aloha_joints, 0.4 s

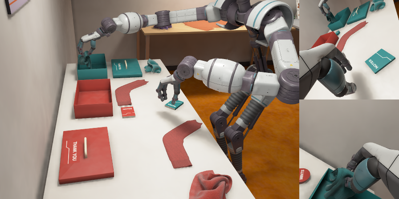R joints 94 48 -68 70 46 -47 38, 990 -440 170, 24 -4 -97, 96 -13 25, 11, tips 21 43 151, 30 74 154, 6 76 154. L joints 75 61 -58 113 83 -57 -20, 640 209 102, 1 0 -100, -46 89 -1, 41, tips 21 -28 154, 30 -88 155, 6 -89 155. Torso joints 462. Base. Camera 1166 1404 789, -29 -83 -47, -95 32 2
[1.301, 1.072, -1.015, 1.974, 1.449, -0.993, -0.342, 0.34, 0.021, -0.028, 0.154, 0.030, -0.088, 0.155, 0.006, -0.089, 0.155, 1.648, 0.840, -1.190, 1.215, 0.806, -0.816, 0.655, 0.09, 0.021, 0.043, 0.151, 0.030, 0.074, 0.154, 0.006, 0.076, 0.154, 0.462, 0.000, 0.000, 0.000]

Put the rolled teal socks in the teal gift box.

[1.300, 1.071, -1.015, 1.973, 1.450, -0.992, -0.344, 0.34, 0.021, -0.028, 0.154, 0.030, -0.088, 0.155, 0.006, -0.089, 0.155, 1.644, 0.769, -1.192, 1.074, 0.850, -0.787, 0.580, 0.00, 0.023, 0.049, 0.150, 0.030, 0.069, 0.152, 0.006, 0.074, 0.153, 0.462, 0.000, 0.000, 0.000]
